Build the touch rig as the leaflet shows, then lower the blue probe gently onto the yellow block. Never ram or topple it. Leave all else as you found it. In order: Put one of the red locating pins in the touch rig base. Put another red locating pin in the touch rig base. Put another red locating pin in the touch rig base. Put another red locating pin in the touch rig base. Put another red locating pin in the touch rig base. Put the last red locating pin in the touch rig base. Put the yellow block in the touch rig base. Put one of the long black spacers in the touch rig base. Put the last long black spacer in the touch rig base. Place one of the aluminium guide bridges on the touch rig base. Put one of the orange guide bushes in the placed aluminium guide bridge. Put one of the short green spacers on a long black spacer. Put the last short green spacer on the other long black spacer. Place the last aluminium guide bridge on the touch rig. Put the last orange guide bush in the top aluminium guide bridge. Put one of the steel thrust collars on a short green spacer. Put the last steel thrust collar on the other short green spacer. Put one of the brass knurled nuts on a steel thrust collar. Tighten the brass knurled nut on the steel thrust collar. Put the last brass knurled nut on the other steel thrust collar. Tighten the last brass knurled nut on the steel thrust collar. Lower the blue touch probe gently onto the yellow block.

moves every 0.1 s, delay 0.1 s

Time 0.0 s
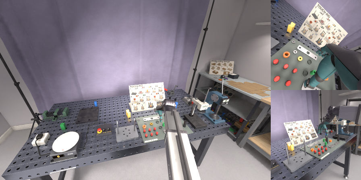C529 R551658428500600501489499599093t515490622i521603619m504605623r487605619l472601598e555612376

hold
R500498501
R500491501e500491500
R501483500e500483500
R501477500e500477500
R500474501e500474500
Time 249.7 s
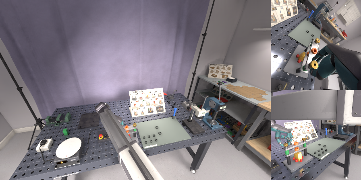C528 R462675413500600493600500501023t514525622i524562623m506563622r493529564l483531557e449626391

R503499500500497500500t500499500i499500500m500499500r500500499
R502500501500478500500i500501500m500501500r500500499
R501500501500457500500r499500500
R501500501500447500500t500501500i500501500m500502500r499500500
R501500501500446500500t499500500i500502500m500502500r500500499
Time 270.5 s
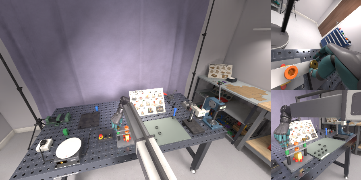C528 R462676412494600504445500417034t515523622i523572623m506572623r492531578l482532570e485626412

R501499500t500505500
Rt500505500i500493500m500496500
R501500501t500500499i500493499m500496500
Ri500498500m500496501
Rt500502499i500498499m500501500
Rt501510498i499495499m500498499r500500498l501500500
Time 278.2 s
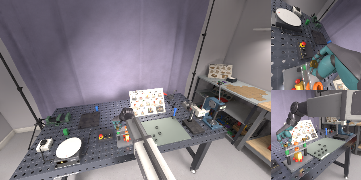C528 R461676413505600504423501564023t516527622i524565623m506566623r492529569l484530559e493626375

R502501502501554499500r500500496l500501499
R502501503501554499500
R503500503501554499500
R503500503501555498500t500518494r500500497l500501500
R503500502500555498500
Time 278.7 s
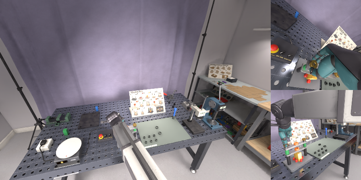C528 R462676413506600499514500599023t516527622i524564623m506565622r492529566l484531557e474626364

R503500502500555499500
R504500502500555499500
R504500501499554498500i499492498m500495498r500500498
R504500501498555499500
R504500500498551499500
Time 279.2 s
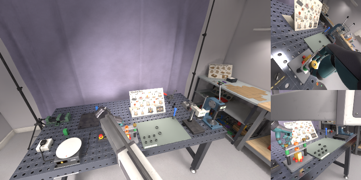C528 R462676413502600495592500538023t514526622i524563623m507564622r492528564l483531557e453626379

R503499500498531499500
R502499500498511499500t504520493
hold
hold
Rt504515496i498495499m499496499
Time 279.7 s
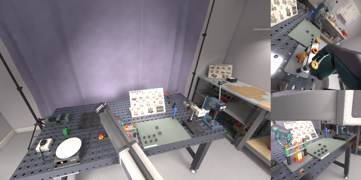C528 R462676413500600494600500500023t513526622i524563623m507565622r492528564l483531557e448627391

R503499500499496500500t501505499i499498500m500499500r500500499
R502499500499477501500t499500500i501500500m500501500r500500501l501500500
R502500501499457501500t499500500i501501500r499500500l500500499
R501500500499447500500t499500500i501502500m500501500r500500499l499500500
R500500499499445500500t499501499i500502500m500502500r500500499l500500501
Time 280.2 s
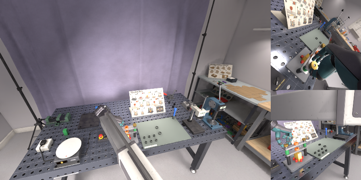C528 R462676414503600494591500542027t514522623i525563623m507566622r492528565l483531556e451626383

R500501499499445500500t499499499i500504500m500504500l500500501
R501501500500445501500t499497499i500505500m500505500
R500501500500444501500i500503500
R500500499500445501500
R500500499499446501500t501502500i499503500m500501500r500500504l500500502
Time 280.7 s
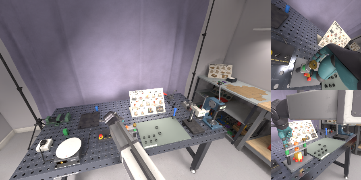C528 R462676414508600500500500600035t513519622i525568623m506571622r492528564l483531557e474627364

R501500499499445502500m500501500r499502509l500500505
R501500499500445502500t502503500i499503500l500500508
R501499500500444502500i500502500r499502508l500500510
R501499500499444502500r500501506l500501509
R501499500499445502500r500501503l500500505
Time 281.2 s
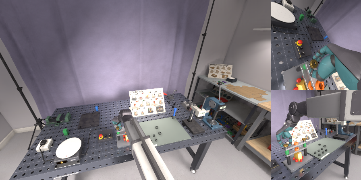C528 R461676413506600506420501560035t515522622i524572623m506572622r491530575l483531566e491627371

R501499500499445502500r500501502l500501502
R501499500498445502500l500501502
R502499501498444502500
R502499501498444502500
R502499501498445501500
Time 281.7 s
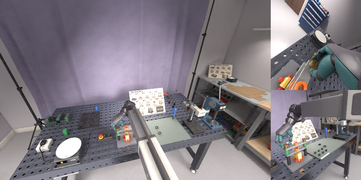C528 R462676413498600508408501462035t515522622i524572623m506572622r491532578l482532570e495626396

R501499501498449501500
R500499501498467501500
hold
hold
hold
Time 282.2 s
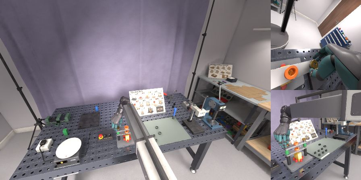C528 R462676412494600504444500417035t515522622i524572623m506572622r491532578l482532570e485627412

R501498501t500501501i500497500m500499501
Rt500504501i500494500m500496501
Rt500504500i500494500m500496500
R502500500t500506500i500494500m500494500
Rt500505500i500494500m500494500
R501500500t501500500i500494499m500497500
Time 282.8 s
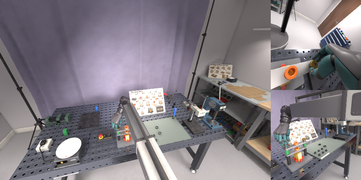C528 R462676412494600504444500417026t515526622i524566623m506568623r491532578l482532570e485627412

Rt501507498i499496499m500497498
Rt502518494i498492498m499492496r500499496l501499498
Rt503528489i497488497m499488494l501499496
R502500500500503500500t503528489i498486497m499487495r500499496
R501500500500521500500m500486495r500499496l501499496
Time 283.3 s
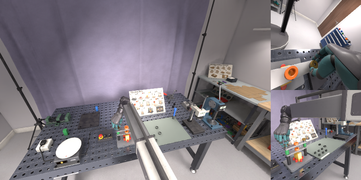C528 R462676412494600504444500417023t515527622i524564623m506566623r492531576l483531568e485627412

R500500500500540500500i498486496r500499496l501500496
R500500500501549500500t504527489r500499496
R499500501501551500500t505527489r500499496l501500496
R499501501501551500500r500499496l501500496
R500501501501551500500
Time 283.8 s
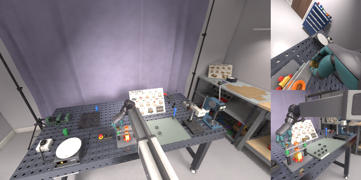C528 R461676413499600506402500481022t515528622i524563623m507566623r492529571l483531561e496627392

R500500502501551500500r500499496l500500497
R500501502501551500500
R501501502501551499500r500500496
R501501503501551499500
R501501503501550499500
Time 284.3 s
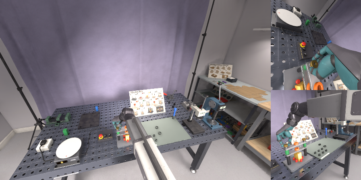C528 R461676413505600504429501571022t515528622i524564623m507566623r492529566l483531557e489627370

R501501503501551499500r500500497
R502501503501551498500
R502500503501551498500
R503500503501551498500
R504500503500551498500
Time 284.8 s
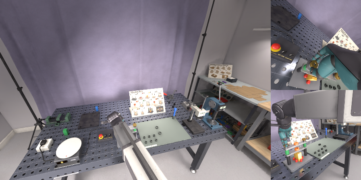C528 R461676413506600499508501600022t515527622i524563623m507565623r492529565l483531557e473627365

R504500503500551498500
R504500502500548498500
R504500501499530498500
R504499501499511499500
Rt509528489i498490498
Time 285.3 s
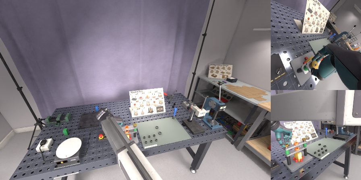C528 R462676414504600495579500561022t511527622i524561622m507565623r492529565l483531557e455627376

hold
Rt508522493i498493498m499490496
Rt502508498i499498499m499497499r500500499
Rt499500500i500501500m500501500r500501500l499500500
Rt500500499i500502500r499500500l500500499
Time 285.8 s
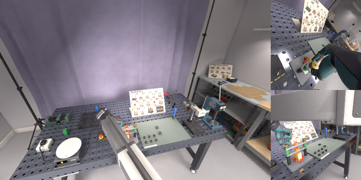C528 R462676414504600495579500561024t510524622i525561623m507565623r492529565l483531557e455627376

Rt500501500m500502500r500500499l501500500
Rt500501499i500502500m500502500r500499500l501500500
Rt500499499i500503500m500504500
Rt502497499i500507500m500506500r500500503l500500502
R501499501t503496500i499509500m500507500r500500505l500500509
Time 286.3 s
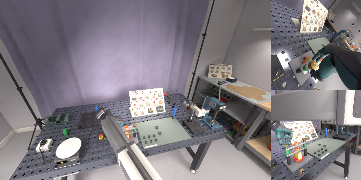C528 R462676414504600495580500561030t510522622i525565623m507569623r492528565l483531556e455627376

Rt504498500i499508500r499502509l500500507
R501497500t503500500i499505500l499501509
R501492500t502501500l500501506
R501489501i500501500r500501503l500501505
R501493501m499500500r500501503l500501504
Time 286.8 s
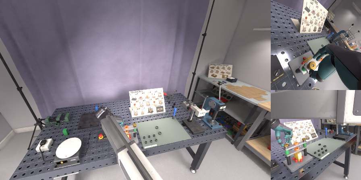C528 R462673414504600495579500561039t515520622i524574623m507575623r491530575l482531567e455625376

R501498500
hold
Rl500501502
hold
R500500500 B501499500
R498500499 B502497500
R497500497 B503496500
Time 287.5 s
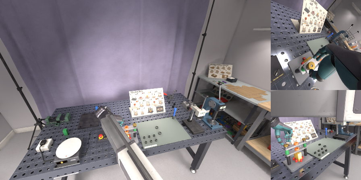C528 R462672413504600495579500561039t515520622i524574623m506575623r491531578l482532570e455623376

R496500495 B504494500
R494500494 B505493500
R493500494 B506491500
R491500493 B507490500
R492500492 B508489500
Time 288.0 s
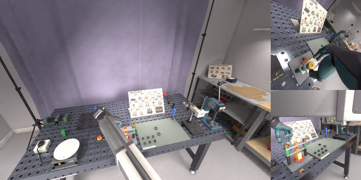C528 R461672409504600495579500561039t515520622i524574623m506575623r491531578l482532570e455623372

R491500491 B509488501
R491500491 B509488501
R490500490 B509488500
R489500490 B509487500
R489499490 B509487500
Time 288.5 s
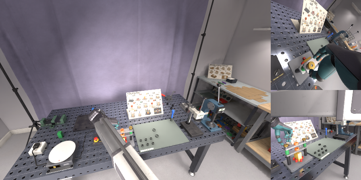C528 R456670408504600495579500561039t515520622i524574623m506575623r491531578l482532570e450622372

R491499490 B509488500
R492500491 B508489500
R491500492 B508489500
R492500493 B507490500
R494500494 B506492501
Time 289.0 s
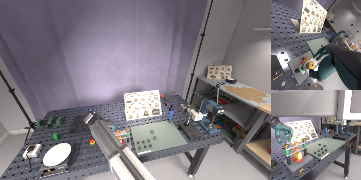C528 R451671400504600495579500561039t515520622i524574623m506575623r491531578l482532570e446623364

R495500495 B505493501
R496500496 B504494500
R498499498 B502496500
R499499499
hold
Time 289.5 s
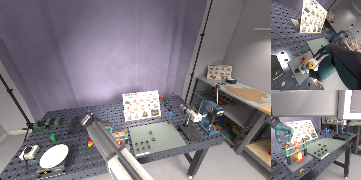C528 R446670397504600495579500561039t515520622i524574623m506575623r491531578l482532570e441621361

R501500500
hold
hold
hold
R509496505
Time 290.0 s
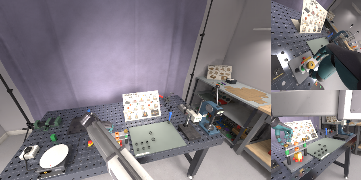C528 R446670396504600495579500561039t515520622i524574623m506575623r491531578l482532570e441621361

R518493509
R529493514
R538494519
R544496523500497500500
R547497524500495500500
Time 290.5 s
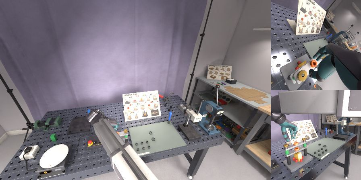C528 R457667402504600494579500561039t515520622i524574623m506575623r491531578l482532570e451619366

R548498524501493501500
R548498524501492501500
R549499524501492500500
R549500524501492500500
R549500525501491500500
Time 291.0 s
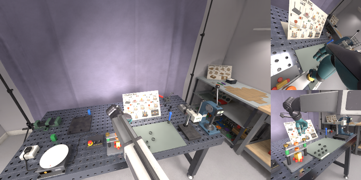C528 R486666417503600495569501572039t515520622i524574623m506575623r491531578l482532570e482618375

R548500525501491501500
R549501524501491501500
R549501524502492500500
R549501525502492501500
R549502525501491501500
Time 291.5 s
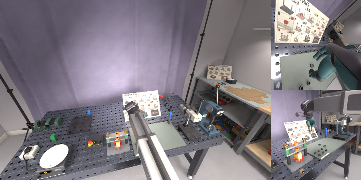C528 R509666429503600497558501582039t515520622i524574623m506575623r491531578l482532570e502618381

R548502524501491500500
R548502524501492501500
R549502524501492501500
R549503524501491501500
R548503524501491501500
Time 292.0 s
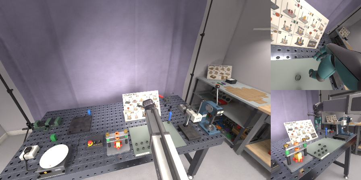C528 R539667443502600499542501591039t515520622i524574623m506575623r491531578l482532570e534619393

R548503524501492501500
R548503524501492501500
R548503523501492500500
R548503523501493500500
R548504523500494501500
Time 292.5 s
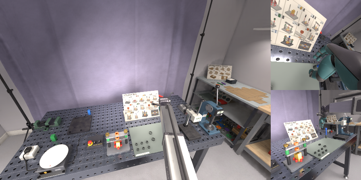C528 R565669456501600500527500596039t515520622i524574623m506575623r491531578l482532570e560621405

R546505522
R541506519501499500500
R531507514
R522506509
R511503505
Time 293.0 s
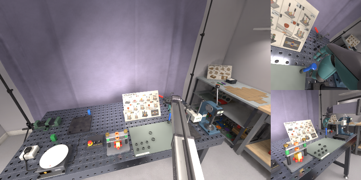C528 R585672466500600500522500597039t515520622i524574623m506575623r491531578l482532570e577623414

R503501501
R500500500
hold
hold
R500508499t500503500i500498500m500497500
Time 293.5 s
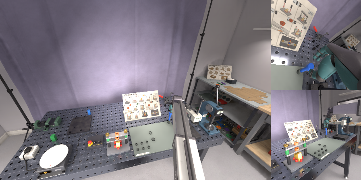C528 R588672467500600500523500597039t515520622i524574623m506575623r491531578l482532570e579624415

R500515497t500505500i500496500m500495500
R500517498
R500514499t500504500i500497500m500495500
R500508500t500503500i500497500m500495500
Rt500503500i500497500m500495500
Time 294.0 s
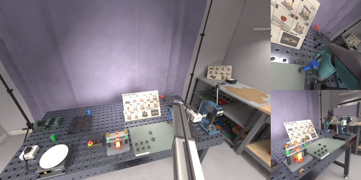C528 R588680466500600500523500597028t515526622i524569623m506568623r491531578l482532570e579630414

Rt500503500i500497500m500495500
Rt500504500i500497500m500495500
Ri500497500m500495500
Rt500499500i500496500m501500500
Ri500496500
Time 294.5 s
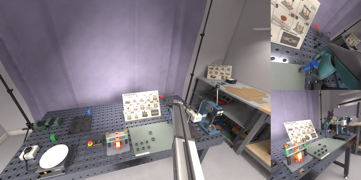C528 R588680466500600500523500597022t515528622i524565623m506563624r491531578l482532570e579630414

Ri500496500m500501499
Rt500504499i499500500m500497499
Rt501512497i499498499m499494498r500499497l501500498
Rt501513497i499497499m500493498r500499496l502499496
Rt501513497i500495499r500499496
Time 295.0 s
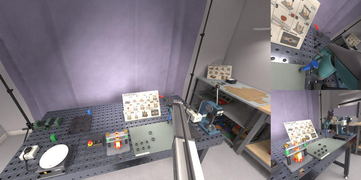C528 R588680466500600500523500597020t515529622i523564623m506563623r491531576l482532568e579630414

Ri499494499m500493498r500499496l502499496
R500497501m499492497r500499496l501499496
R500494501r500499496l501499496
R500491500t501512496r500499496l501499496
R500489500r500499496l501500496
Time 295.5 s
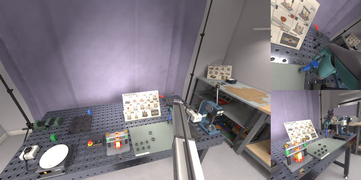C528 R588677466500600500523500597019t515529622i523563623m506562623r492529571l483530562e579628414

R500487500
R500486500t501514496i500493498m500492497r500499496l500500498
R500491500t501515495i499492498m500491496r500499496l500500498
Rt501517494i499491498m500490496r500500496
Ri499492498l500501499
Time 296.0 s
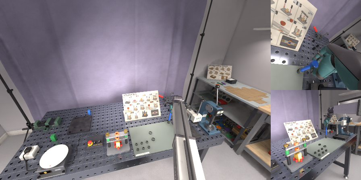C528 R588672466500600500523500597019t515529622i524563623m506562623r492528567l483530558e579623414

Rr500500497
R500499501r500500497
R500495501
R500491500
R500488500
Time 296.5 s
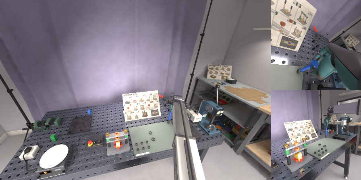C528 R588670466500600500523500597019t515529622i524563623m506562623r492528564l483531557e579622414

R499485500
R494482498
R486480494
R474479489
R464479486
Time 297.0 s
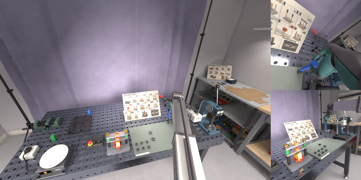C528 R584662464500600500523500597019t515529622i524563623m506562623r492528564l483531557e577615413

R458479483
R456481481
R454482481
R454484481
R453484480
